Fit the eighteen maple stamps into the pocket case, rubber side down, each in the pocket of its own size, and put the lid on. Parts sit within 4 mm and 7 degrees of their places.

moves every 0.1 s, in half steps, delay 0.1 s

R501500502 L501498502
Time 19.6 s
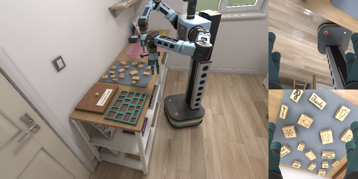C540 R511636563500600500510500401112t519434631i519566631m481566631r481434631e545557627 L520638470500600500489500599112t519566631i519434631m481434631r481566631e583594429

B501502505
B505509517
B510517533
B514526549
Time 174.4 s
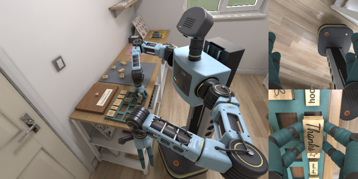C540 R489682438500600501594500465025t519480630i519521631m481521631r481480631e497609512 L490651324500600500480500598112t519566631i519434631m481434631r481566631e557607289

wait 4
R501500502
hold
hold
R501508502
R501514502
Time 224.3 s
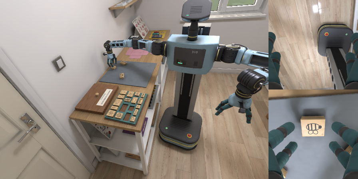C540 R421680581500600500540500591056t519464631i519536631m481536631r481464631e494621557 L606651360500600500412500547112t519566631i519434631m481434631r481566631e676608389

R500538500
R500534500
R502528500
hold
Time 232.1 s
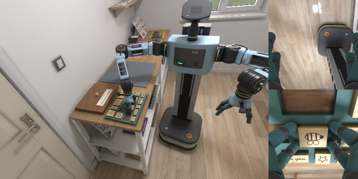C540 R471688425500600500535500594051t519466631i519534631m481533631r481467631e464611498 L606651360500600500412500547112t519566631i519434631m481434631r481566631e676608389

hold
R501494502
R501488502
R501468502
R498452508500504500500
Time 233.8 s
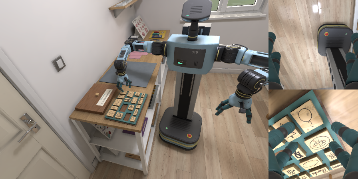C540 R458677474500600499582501557055t519464631i519535631m481535631r481465631e485621550 L606651360500600500412500547112t519566631i519434631m481434631r481566631e676608389

R467500648504550499500e594522571
R467500648502550499500e591520558
R467500648502550499500e585512548
R467500648502548500500e580508541
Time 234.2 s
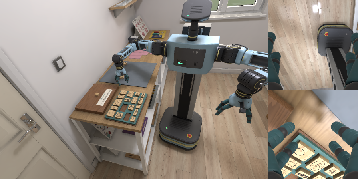C540 R453677497500600499594500533055t519464631i519535631m481535631r481465631e500625560 L606651360500600500412500547112t519566631i519434631m481434631r481566631e676608389

R466500650504548501500e570504532
R466500650504550501500e562500526
R466500650502550500500e553502519
R467500648502550500500e542498515
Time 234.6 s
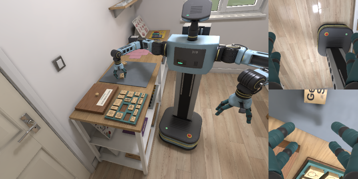C540 R447677521500600499600500506055t519464631i519535631m481535631r481465631e511625565 L606651360500600500412500547112t519566631i519434631m481434631r481566631e676608389

R467500648502550500500e529500509
R467500648502550500500e517496506
R468500651502550500500e507494504
R471500649502550500500e502496500
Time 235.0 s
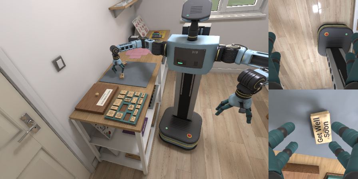C540 R441677544500600499598499479055t519464631i519535631m481535631r481465631e514625566 L606651360500600500412500547112t519566631i519434631m481434631r481566631e676608389

R480498652504550501500e500496500
R493498651504550501500
R510500649504550501500
R527500647502548500500
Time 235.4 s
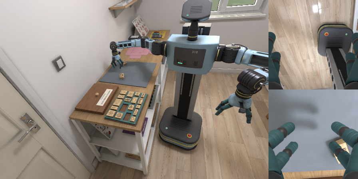C540 R438677564500600499590499457055t519464631i519535631m481535631r481465631e514625566 L606651360500600500412500547112t519566631i519434631m481434631r481566631e676608389

R540500638502546500500e515492506
R544498627502544500500e516498504
R545500610504538501500
R539504590504532501500
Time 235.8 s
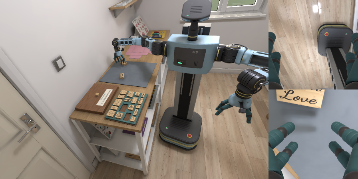C540 R442677587501600498576499435055t519464631i519535631m481535631r481465631e516623567 L606651360500600500412500547112t519566631i519434631m481434631r481566631e676608389

R529510567504524501500
R520514544502516500500
R511512523
R505508512
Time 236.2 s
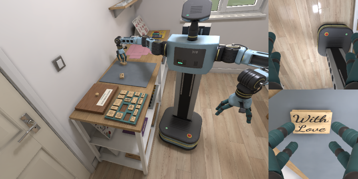C540 R447679599500600499565500424055t519464631i519535631m481535631r481465631e517623567 L606651360500600500412500547112t519566631i519434631m481434631r481566631e676608389

hold
hold
hold
Rt500494500i500506500m500506500r500494500
Rt500484500i500517500m500517500r500483500
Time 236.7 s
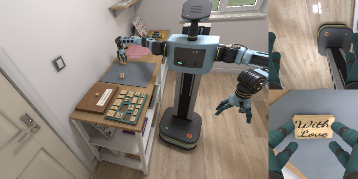C540 R448680600500600500564500423055t519464631i519535631m481535631r481465631e517624567 L606651360500600500412500547112t519566631i519434631m481434631r481566631e676608389

hold
Rt500490500
hold
hold
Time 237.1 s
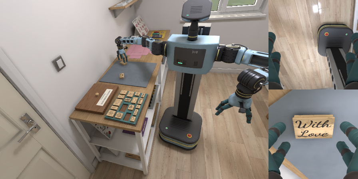C540 R448680600500600500564500423085t519449631i519550631m481550631r481450631e517624567 L606651360500600500412500547112t519566631i519434631m481434631r481566631e676608389

R502500499
R502510499
R502522499
R502534500
R502538500
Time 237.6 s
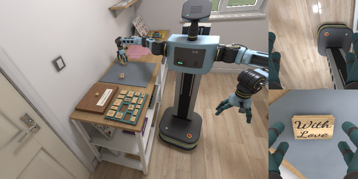C540 R448682600500600500564500423088t519448631i519552631m481552631r481448631e517625567 L606651360500600500412500547112t519566631i519434631m481434631r481566631e676608389

R502536500
R502528500
hold
hold
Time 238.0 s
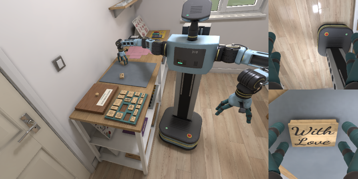C540 R448687600500600500564500423088t519448631i519552631m481552631r481448631e516626566 L606651360500600500412500547112t519566631i519434631m481434631r481566631e676608389

R500502500
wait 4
R502498499
hold
hold
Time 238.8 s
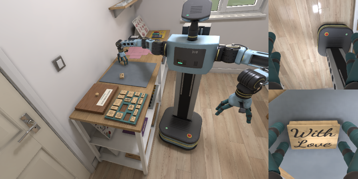C540 R448688600500600500564500423088t519448631i519552631m481552631r481448631e516627566 L606651360500600500412500547112t519566631i519434631m481434631r481566631e676608389

hold
R502500499t500505500i500495500m500495500r500506500
hold
R502502500t500505500m500495500
R502500500500498500500t500505500i500495500m500495500r500506500
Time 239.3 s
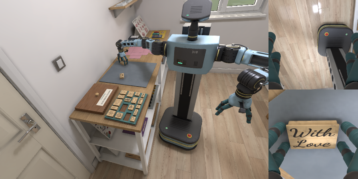C540 R448688600500600500564500423080t519452631i519548631m481548631r481453631e517627566 L606651360500600500412500547112t519566631i519434631m481434631r481566631e676608389

Rt500505500i500495500m500495500r500506500
R502496500t500501500i500495500m500495500r500501500
R502480500t500503500r500504500
R500462498t500507500i500490500m500489500r500511500
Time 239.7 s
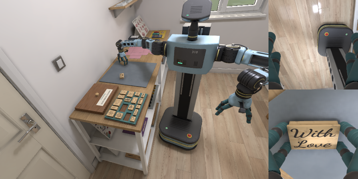C540 R448688600500600500565500424075t519454631i519546631m481546631r481454631e516627566 L606651360500600500412500547112t519566631i519434631m481434631r481566631e676608389

R497440489500492500500t500511500i500485500m500484500r500518500e507480504
R490428473500484500500t500511500i500484500m500483500e503478505
R480438441500472500500i500484500e505482503
R465460409500464500500e498494500
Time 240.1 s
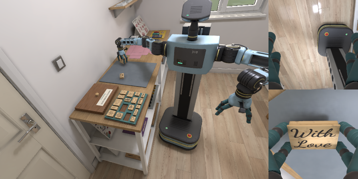C540 R448681599500600500567500426073t519456631i519545631m481545631r481456631e517624567 L606651360500600500412500547112t519566631i519434631m481434631r481566631e676608389

R457480384500456500500
R452492370500454500500
R458498362498452500500
R466500357498452500500e477508492
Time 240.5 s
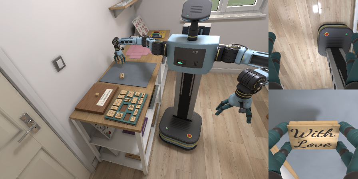C540 R440676580500600501583501445073t519456631i519545631m481545631r481456631e515623567 L606651360500600500412500547112t519566631i519434631m481434631r481566631e676608389

R481500355498450500500e481508493
R494498352498450500500e485510494
R508498352498450500500e487508495
R517498352498452500500
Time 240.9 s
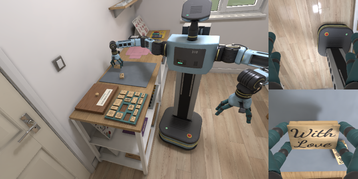C540 R437676557500600501595500469073t519456631i519545631m481545631r481456631e513624566 L606651360500600500412500547112t519566631i519434631m481434631r481566631e676608389

R522500353498452500500
R524500354498452500500e473500491
R524500354498450500500e464502487
R524500354496450499500e452502480
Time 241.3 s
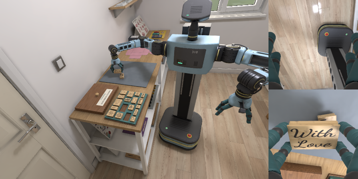C540 R440676534500600501600500495073t519456631i519545631m481545631r481456631e509624565 L606651360500600500412500547112t519566631i519434631m481434631r481566631e676608389

R524498354496450499500e446502476
R524498354496452499500e437498470
R524498354498452500500e427492461
R524498354498452500500e421488453
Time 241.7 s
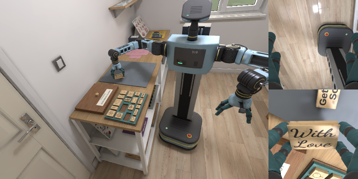C540 R444676510500600501597500522073t519456631i519545631m481545631r481456631e499624560 L606651360500600500412500547112t519566631i519434631m481434631r481566631e676608389

R524500354498450500500e415484444
R524500354498450500500e413482435
R524500354498450500500e412478424
R524498354498452500500e414476415
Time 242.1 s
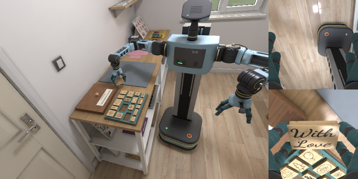C540 R447676487500600501588500548073t519456631i519545631m481545631r481456631e486621550 L606651360500600500412500547112t519566631i519434631m481434631r481566631e676608389

R526498354498452500500
R524496354498452500500
R526498354498450500500
R524498354498450501500
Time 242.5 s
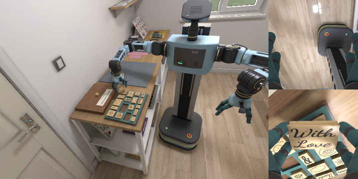C540 R451676467500600501574499567073t519456631i519545631m481545631r481456631e476617538 L606651360500600500412500547112t519566631i519434631m481434631r481566631e676608389

R526498356498452501500
R525498360498454501500
R522500371498458500500
R520506389496462499500e484478391
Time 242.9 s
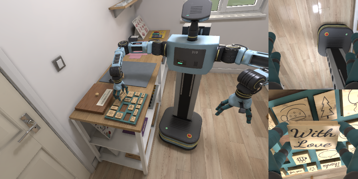C540 R454676444500600501554499584073t519456631i519545631m481545631r481456631e467612518 L606651360500600500412500547112t519566631i519434631m481434631r481566631e676608389

R514520419496470501500
R509532449496478501500
R504534474
R500528490498494501500
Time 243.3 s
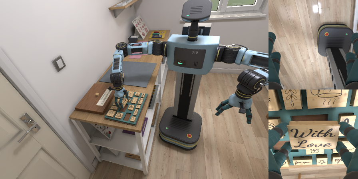C540 R457679428500600501537499593073t519456631i519545631m481545631r481456631e464610503 L606651360500600500412500547112t519566631i519434631m481434631r481566631e676608389

R500516498
R500508500
hold
hold
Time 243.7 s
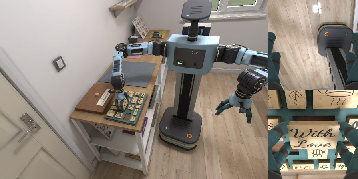C540 R457682427500600500535500594073t519456631i519545631m481545631r481456631e464611502 L606651360500600500412500547112t519566631i519434631m481434631r481566631e676608389

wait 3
R501498502
hold
hold
R501506504
R501512504
R501520504500498500500
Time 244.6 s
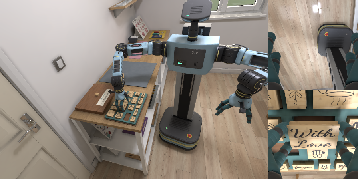C540 R457683428500600500535500594073t519456631i519545631m481545631r481456631e464611502 L606651360500600500412500547112t519566631i519434631m481434631r481566631e676608389

R501520502
R501522502
R502520500
hold
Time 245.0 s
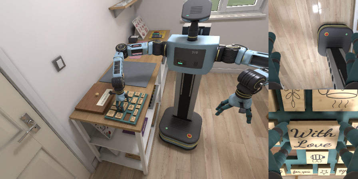C540 R457687428500600500535500594073t519456631i519545631m481545631r481456631e464612502 L606651360500600500412500547112t519566631i519434631m481434631r481566631e676608389

hold
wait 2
R501500502t500508500i500488500m500487500r500512500
R501498502t500503500i500496500m500496500r500504500
Rt500499500i500501500m500501500r500499500
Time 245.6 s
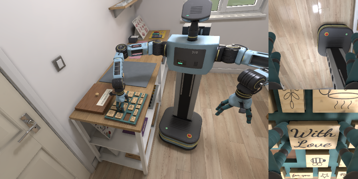C540 R457688428500600500535500594074t519456631i519546631m481546631r481456631e464612501 L606651360500600500412500547112t519566631i519434631m481434631r481566631e676608389

Rt500497500i500503500m500503500r500497500
Rt500495500i500505500m500505500r500495500
Rt500494500i500505500m500505500r500494500
Rt500496500i500503500m500503500r500496500
Ri500501500m500501500
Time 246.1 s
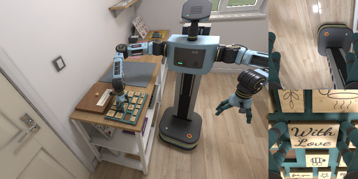C540 R457688428500600500535500594084t519450631i519551631m481551631r481450631e464612501 L606651360500600500412500547112t519566631i519434631m481434631r481566631e676608389

hold
R501496502
R501488502
R501468502
R500450508
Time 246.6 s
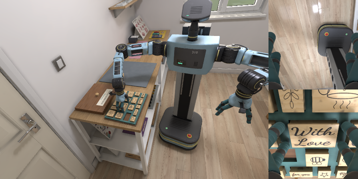C540 R457687428500600500535500594086t519449631i519551631m481551631r481450631e464612502 L606651360500600500412500547112t519566631i519434631m481434631r481566631e676608389

R498442532500496500500
R497446563500492500500
R492462597500488500500
R490480623502486500500
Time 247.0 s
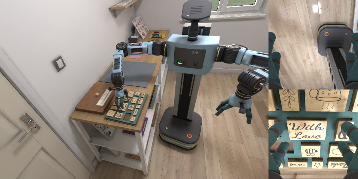C540 R456679433500600499532501595086t519449631i519551631m481551631r481449631e465611507 L606651360500600500412500547112t519566631i519434631m481434631r481566631e676608389

R490492640502486499500
R490498646502486499500
R490500648502486499500
R490500648502484499500e571534621
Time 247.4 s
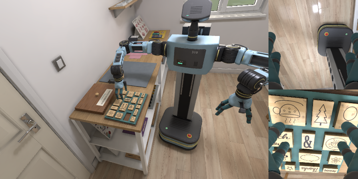C540 R454677455500600499525501597086t519449631i519551631m481551631r481449631e469614527 L606651360500600500412500547112t519566631i519434631m481434631r481566631e676608389

R490500648502484499500e580534615
R490500648502484500500e588536602
R490502648502484499500
R489500650502486500500
